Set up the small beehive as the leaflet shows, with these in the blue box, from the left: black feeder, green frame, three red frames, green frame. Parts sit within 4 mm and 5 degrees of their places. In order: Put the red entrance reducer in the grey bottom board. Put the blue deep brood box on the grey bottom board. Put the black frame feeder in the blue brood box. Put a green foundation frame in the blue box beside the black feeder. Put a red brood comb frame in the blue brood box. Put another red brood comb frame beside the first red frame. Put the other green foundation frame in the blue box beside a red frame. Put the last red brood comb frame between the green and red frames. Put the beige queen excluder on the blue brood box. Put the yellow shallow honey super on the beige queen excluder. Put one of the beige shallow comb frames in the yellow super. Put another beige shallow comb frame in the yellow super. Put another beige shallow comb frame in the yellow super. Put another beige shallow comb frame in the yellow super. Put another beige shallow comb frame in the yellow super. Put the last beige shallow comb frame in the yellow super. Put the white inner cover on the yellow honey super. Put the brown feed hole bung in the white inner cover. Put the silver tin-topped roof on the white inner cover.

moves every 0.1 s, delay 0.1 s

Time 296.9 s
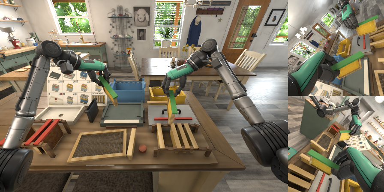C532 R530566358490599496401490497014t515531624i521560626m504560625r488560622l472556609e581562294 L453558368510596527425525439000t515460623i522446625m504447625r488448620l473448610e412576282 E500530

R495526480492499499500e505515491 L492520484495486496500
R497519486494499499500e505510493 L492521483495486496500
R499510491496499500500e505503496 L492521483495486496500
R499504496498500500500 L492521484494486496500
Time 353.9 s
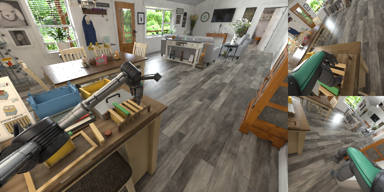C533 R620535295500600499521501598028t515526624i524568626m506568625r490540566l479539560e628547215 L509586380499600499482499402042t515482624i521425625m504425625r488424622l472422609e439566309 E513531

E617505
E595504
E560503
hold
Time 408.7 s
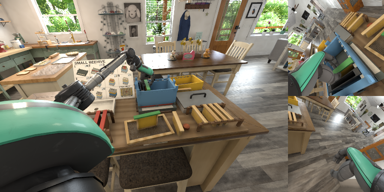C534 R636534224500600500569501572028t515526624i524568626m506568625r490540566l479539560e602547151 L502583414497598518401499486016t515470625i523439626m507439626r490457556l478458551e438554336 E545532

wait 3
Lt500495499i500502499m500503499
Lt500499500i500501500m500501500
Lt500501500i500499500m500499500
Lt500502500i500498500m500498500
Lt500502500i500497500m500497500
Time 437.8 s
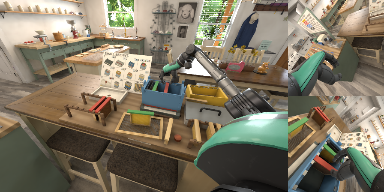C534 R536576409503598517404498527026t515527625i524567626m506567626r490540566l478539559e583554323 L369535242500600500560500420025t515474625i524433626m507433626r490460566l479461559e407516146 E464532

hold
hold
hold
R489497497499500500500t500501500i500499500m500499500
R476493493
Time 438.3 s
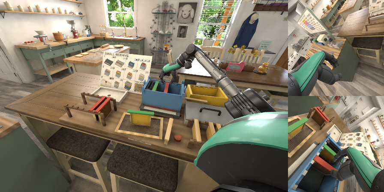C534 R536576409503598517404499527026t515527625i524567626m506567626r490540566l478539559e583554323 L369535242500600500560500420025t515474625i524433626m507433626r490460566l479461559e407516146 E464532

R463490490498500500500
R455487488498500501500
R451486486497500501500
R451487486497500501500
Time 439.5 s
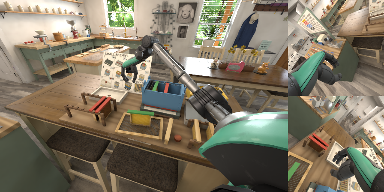C534 R477568392501600507404500527024t515527625i524566626m506566626r490540566l478539559e551558333 L369535242500600500560500420025t515474625i524433626m507433626r490460566l479461559e407516146 E464532

R456524487498500501500
R455524487498500501500
R455523488498500501500
R456523488498500501500
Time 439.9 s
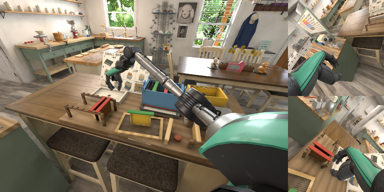C534 R457578386501600502404500527024t515528625i524566626m506566626r490540566l478539559e539561331 L369535242500600500560500420025t515474625i524433626m507433626r490460566l479461559e407516146 E464532

R458522488498500502500
R463520490
R473514493499500501500
R484508495
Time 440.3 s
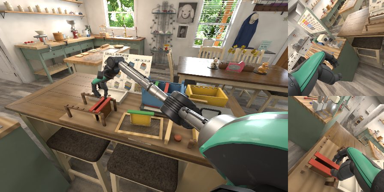C534 R440587382500600499404500527024t515528625i524566626m506566626r490540566l478539559e528562329 L369535242500600500560500420025t515474625i524433626m507433626r490460566l479461559e407516146 E464532

R493503498
hold
hold
hold
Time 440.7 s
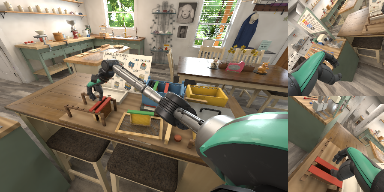C534 R437589381499600499404499527024t515528625i524566626m506566626r490540566l478539559e526562329 L369535242500600500560500420025t515474625i524433626m507433626r490460566l479461559e407516146 E464532

R500500500
hold
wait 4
R499506500
R499511501500499499500
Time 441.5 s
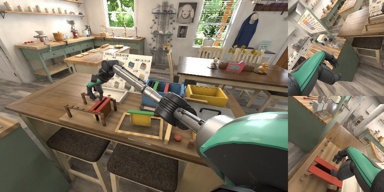C534 R436590381499600499404499527024t515528625i524566626m506566626r490540566l478539559e526563329 L369535242500600500560500420025t515474625i524433626m507433626r490460566l479461559e407516146 E464532

R499513501
R499512500
R500511499
R500508500
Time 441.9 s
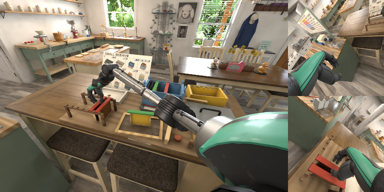C534 R436595381500600499404500526024t515528624i524566626m506566626r490540566l478539559e525564328 L369535242500600500560500420025t515474625i524433626m507433626r490460566l479461559e407516146 E464532

hold
Rt500499500
hold
Rt500498500i500500499
Rt500499500i500495499m500496499
Rt500502499i500497499m500498499
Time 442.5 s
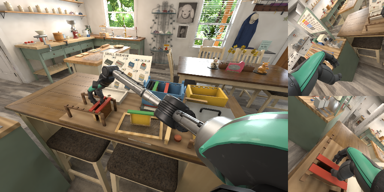C534 R436596381500600499404500526022t515528624i524566625m506565626r490540566l478539559e525565328 L369535242500600500560500420025t515474625i524433626m507433626r490460566l479461559e407516146 E464532

R501500500t501506499i499496500m500497499r500500499l501500499
Rt501508498i499497499m500497499r500500497l501500497
hold
Rt500507499i500496499r500500497
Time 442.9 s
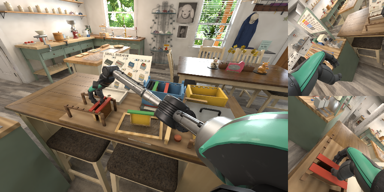C534 R436596381500600499404500526017t515531624i523562625m507563625r490540563l479539557e525565328 L369535242500600500560500420025t515474625i524433626m507433626r490460566l479461559e407516146 E464532

Rr500500497l501500498
R500500499l501501498
R501500499m500497499r500500497l500501498
Rt501508498i499496499r500500497l500500498
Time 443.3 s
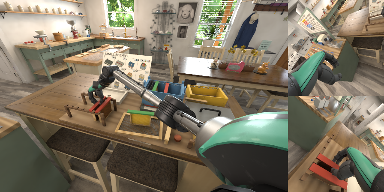C534 R436596381500600499404500526016t515531624i524562625m507563625r490540560l479540555e526565328 L369535242500600500560500420025t515474625i524433626m507433626r490460566l479461559e407516146 E464532

R501500500
Rm499496499r500501497l500501498
hold
hold
hold
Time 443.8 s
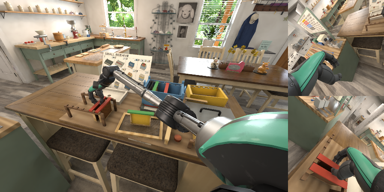C534 R437596381500600499404500526016t515531624i524562625m506563625r490541556l478541552e526565328 L369535242500600500560500420025t515474625i524433626m507433626r490460566l479461559e407516146 E464532

Rr499501499l500501499
hold
hold
Rt500507498r500502499
hold
R501500500
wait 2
R501491500
R501481500
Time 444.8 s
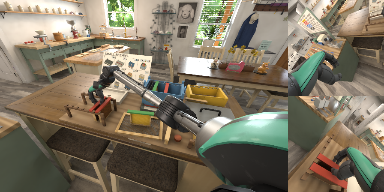C534 R437595381500600499404500526016t515531624i524562625m506563625r490543556l478542551e526565328 L369535242500600500560500420025t515474625i524433626m507433626r490460566l479461559e407516146 E464532

R500473500
R500471500
R500470500
R500470500
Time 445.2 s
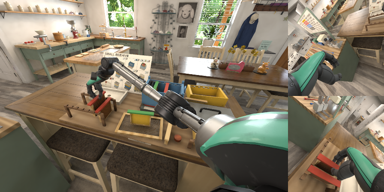C534 R437583381500600499404500526016t515531624i524562625m506562625r490543556l478542551e525560329 L369535242500600500560500420025t515474625i524433626m507433626r490460566l479461559e407516146 E464532

R500471500
R500472500e498484504
R501471500
R503471500
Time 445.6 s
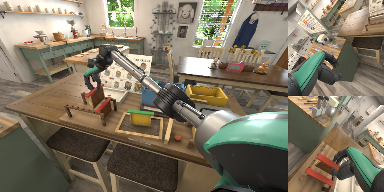C534 R437571381500600499403500526016t515531624i524562625m506562625r490543556l478542551e524553331 L369535242500600500560500420025t515474625i524433626m507433626r490460566l479461559e407516146 E464532

R507472501
R513474503
R524476506
R535478508
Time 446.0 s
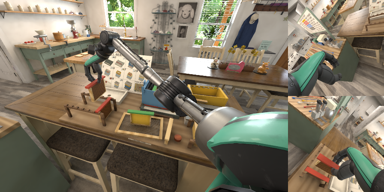C534 R443560382500600499403500526016t515531624i524562625m506562625r490543556l478542551e526549333 L369535242500600500560500420025t515474625i524433626m507433626r490460566l479461559e407516146 E464532

R544481510
R547483510
R548484511
R548485511
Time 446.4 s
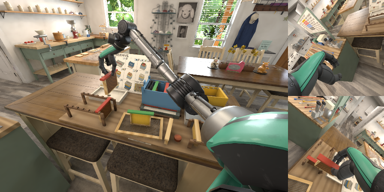C534 R463552387499600500403500526016t515531624i524562625m506562625r490543556l478542551e538548335 L369535242500600500560500420025t515474625i524433626m507433626r490460566l479461559e407516146 E464532

R548485511
R548485511
R549486511
R550490511
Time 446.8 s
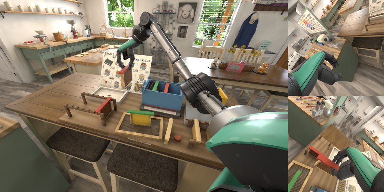C534 R484546392499600500403499526016t515531624i524562625m506562625r490543556l478542551e550547335 L369535242500600500560500420025t515474625i524433626m507433626r490460566l479461559e407516146 E464532

R550497511
R549503511e528498496
R549507511
R549510512
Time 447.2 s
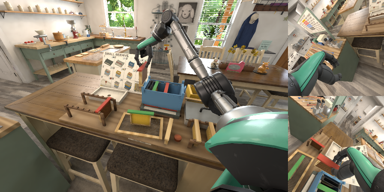C534 R505546397499600500403499526016t515531624i524562625m506562625r490543556l478542551e561546333 L369535242500600500560500420025t515474625i524433626m507433626r490460566l479461559e407516146 E464532

R549512511
R549512511
R549511511
R548511511
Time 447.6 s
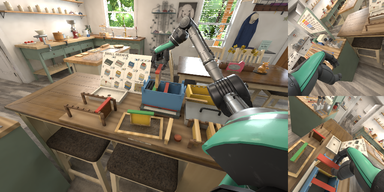C534 R527552402499600500403499526016t515531624i524562625m506562625r490543556l478542551e570546331 L369535242500600500560500420025t515474625i524433626m507433626r490460566l479461559e407516146 E464532

R545511510
R540510509
R530507506
R518504504
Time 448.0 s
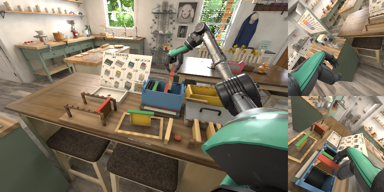C534 R543556406499600499403499525016t515531624i524562625m506562625r490543556l478542551e574544329 L369535242500600500560500420025t515474625i524433626m507433626r490460566l479461559e407516146 E464532

R508501502
hold
hold
hold
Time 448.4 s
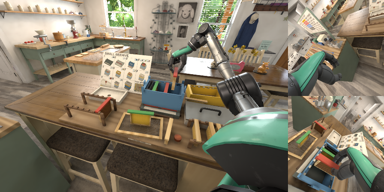C534 R545557407499600500403499525016t515531624i524562625m506562625r490543556l478542551e575544329 L369535242500600500560500420025t515474625i524433626m507433626r490460566l479461559e407516146 E464532

hold
R499505499501501500500
R497513499
R498522499
R500529500
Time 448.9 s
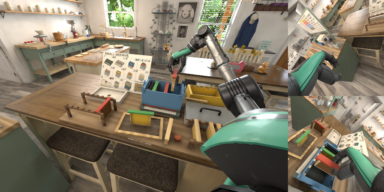C534 R545561407499600501404499526016t515531624i524562625m506562625r490543556l478542551e577547328 L369535242500600500560500420025t515474625i524433626m507433626r490460566l479461559e407516146 E464532

R500533500
R500534500
R501529500
R501523499
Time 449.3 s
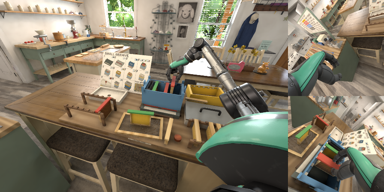C534 R545575407499600500404499526016t515531624i524562625m506562625r490543556l478542551e580553325 L369535242500600500560500420025t515474625i524433626m507433626r490460566l479461559e407516146 E464532

R500516499
R500511500
R499505500
hold
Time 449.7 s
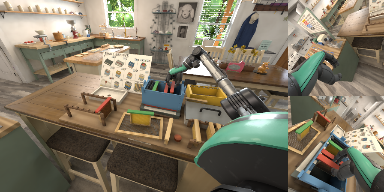C534 R545582407499600500404499527016t515531624i524562625m506562625r490543556l478542551e581555324 L369535242500600500560500420025t515474625i524433626m507433626r490460566l479461559e407516146 E464532

R500500500
hold
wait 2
Rt500504499i500498499m500498499
Rt500499500i500499500m500499500
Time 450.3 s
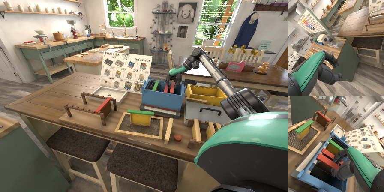C534 R545582407499600500404499527016t515531624i524562625m506562625r490543556l478542551e581555324 L369535242500600500560500420025t515474625i524433626m507433626r490460566l479461559e407516146 E464532

Ri500501500m500501500
Rt500499500i500502500m500502500
Rt500498500i500503500m500503500
Ri500503500m500503500r500499502l500499501
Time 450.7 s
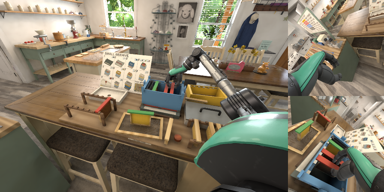C534 R545582407499600500404499527020t515529624i524564625m506564625r490543556l478542551e581555324 L369535242500600500560500420025t515474625i524433626m507433626r490460566l479461559e407516146 E464532

Rr500498504l501498503
Rr500497505l501497504
Ri500501500r500498506l501499505
Rt500499500r500499504
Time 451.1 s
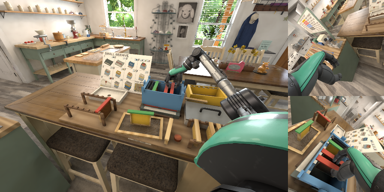C534 R545582407499600500404499527024t515528624i524566625m506566625r490540561l479539555e581555324 L369535242500600500560500420025t515474625i524433626m507433626r490460566l479461559e407516146 E464532

R500499500l500499503
Rr500500502l500500502
R500499499r500500502l500500502
R500498499r500500502
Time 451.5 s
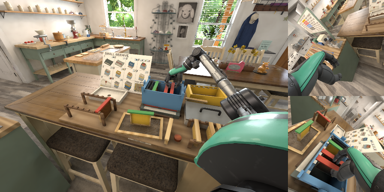C534 R545582407499600500404499527024t515527624i524567625m506566625r490540564l479539558e581555324 L369535242500600500560500420025t515474625i524433626m507433626r490460566l479461559e407516146 E464532

R500492500r500500502l500500501
R500484500e500492502
R500480500
R500482500
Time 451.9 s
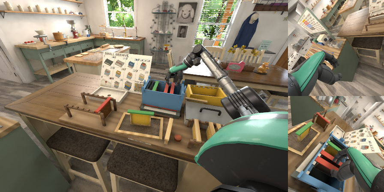C534 R545576407499600501404499527024t515527624i524567625m506566625r490540566l478539559e581552325 L369535242500600500560500420025t515474625i524433626m507433626r490460566l479461559e407516146 E464532

R499488500
R500495500
hold
hold
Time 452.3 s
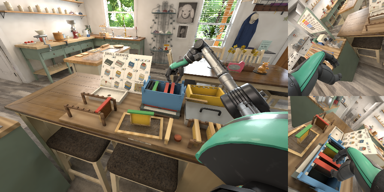C534 R545573407499600500404499526025t515527624i524567625m506566625r490540566l478539559e580551325 L369535242500600500560500420025t515474625i524433626m507433626r490460566l479461559e407516146 E464532

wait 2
R503506508
R506512516
R506514519
R505515517
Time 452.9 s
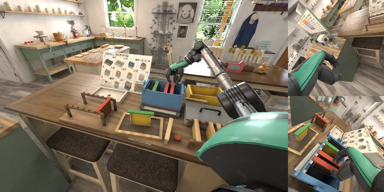C534 R546576411499600500404499526025t515527624i524567625m506566625r490540566l478539559e574550329 L369535242500600500560500420025t515474625i524433626m507433626r490460566l479461559e407516146 E464532

R503513510500499500500
R501510503
R501505500
hold
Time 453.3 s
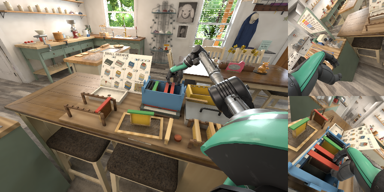C534 R547582414498600500403498526025t515527624i524567625m506566625r490540566l478539559e570548330 L369535242500600500560500420025t515474625i524433626m507433626r490460566l479461559e407516146 E464532

R500500500
hold
hold
hold
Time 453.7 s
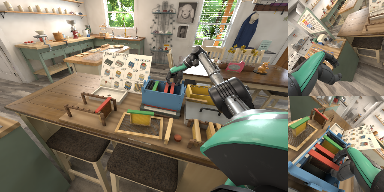C534 R547582415498600500403498526025t515527624i524567625m506566625r490540566l478539559e570548330 L369535242500600500560500420025t515474625i524433626m507433626r490460566l479461559e407516146 E464532

Rt500504500i500496500m500495500
hold
Rt500504500i500495500
Rt501500500i500500499m501500500
Rt501502499i500500499m500499499r500500498l501500499
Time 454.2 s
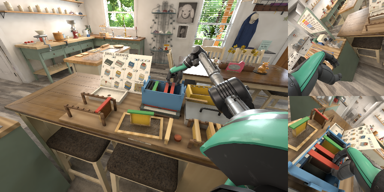C534 R547582415498600500403498526017t515530624i524562625m506562625r490540566l478539559e570549331 L369535242500600500560500420025t515474625i524433626m507433626r490460566l479461559e407516146 E464532

Rr500500497l501500498
Rt500504499i500498500m500498499l501500497
Rt500503500r500500497
Rt500502500r500501498l500501498
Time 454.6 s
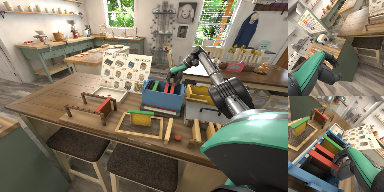C534 R547582415498600500403498526016t515532623i524562624m506562625r490540563l479539557e570549331 L369535242500600500560500420025t515474625i524433626m507433626r490460566l479461559e407516146 E464532

Rm500498500r500501498
hold
Rl500500499
R500501500
